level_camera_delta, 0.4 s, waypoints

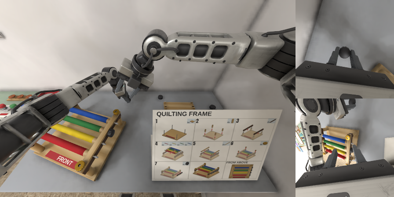R -89 268 303, -52 85 8, 85 53 -3, 48. L -129 477 475, 29 95 9, 18 4 -98, 33. Base. Head 0 45. Camera 528, 0 71 71, 100 0 0

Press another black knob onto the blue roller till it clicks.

R508512510453552494500 L507456453529541483467 B500500500 E502500
